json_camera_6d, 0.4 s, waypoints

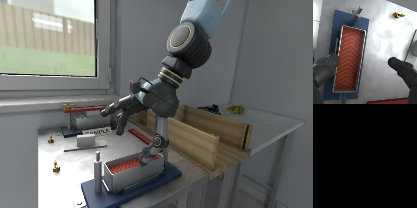R -64 98 411, -51 85 14, -62 -48 62, 92, tips 0 -60 176, 30 119 161, 0 55 178, -30 119 161. Camera 1147, 7 -97 -21
{"arm": {"position": [-0.064, 0.098, 0.411], "rotation": [-0.591, -0.230, -0.773, -0.622, -0.481, 0.618], "gripper": 0.092, "thumb": [0.000, -0.060, 0.176], "index": [0.030, 0.119, 0.161], "middle": [0.000, 0.055, 0.178], "ring": [-0.030, 0.119, 0.161]}}

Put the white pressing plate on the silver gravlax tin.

{"arm": {"position": [-0.133, 0.065, 0.461], "rotation": [-0.305, 0.160, -0.939, -0.847, -0.496, 0.191], "gripper": 0.093, "thumb": [0.000, -0.059, 0.176], "index": [0.030, 0.124, 0.157], "middle": [0.000, 0.057, 0.178], "ring": [-0.030, 0.125, 0.157]}}
